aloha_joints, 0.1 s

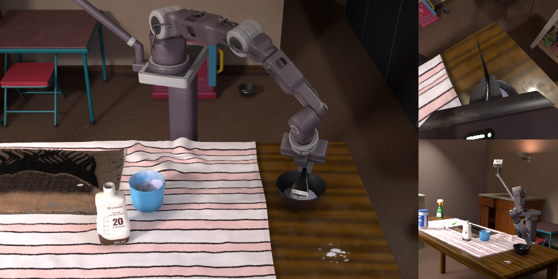R joints -51 75 16 53 14 68 56, 298 441 74, -53 5 -85, 10 100 0, 12. Camera 1531 483 943, -81 -21 -54, -25 97 1
[-0.897, 1.310, 0.279, 0.919, 0.240, 1.194, 0.985, 0.11]

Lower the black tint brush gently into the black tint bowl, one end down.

[-0.897, 1.310, 0.279, 0.919, 0.240, 1.195, 0.985, 0.22]
